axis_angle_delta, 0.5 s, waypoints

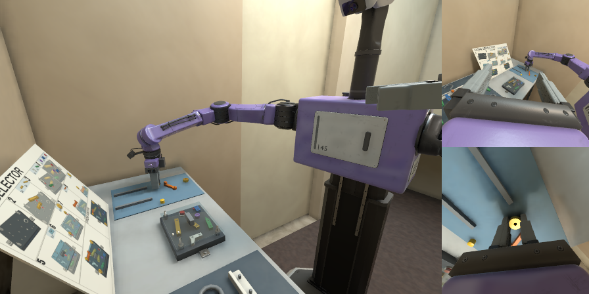R 527 -550 19, 0 0 -100, -55 -83 0, 24. L 446 145 402, 39 -92 -9, -92 -39 -3, 94. Base. Camera 822 230 429, -61 -73 -31, -76 65 -2

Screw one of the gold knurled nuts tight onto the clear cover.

right position: 0.0 6.0 6.0; rotation: 0.00 -0.01 1.00 13.4; gripper: 0.0
left position: 0.0 0.0 0.0
base: 0.0 0.0 0.0
